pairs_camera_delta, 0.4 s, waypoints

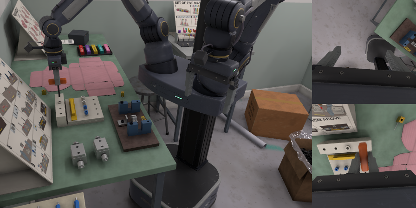R -408 -95 1072, -7 85 51, -34 -51 79, 17. L 137 -12 702, -7 85 52, -75 -39 53, 110. Base. Camera 633, 7 -85 -52

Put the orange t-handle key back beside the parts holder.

R: position x=+0 y=+0 z=+0 rotation rx=+0.0 ry=-0.1 rz=+0.1 grip=+15 | L: position x=+0 y=+0 z=+0 rotation rx=-0.1 ry=+0.0 rz=+0.0
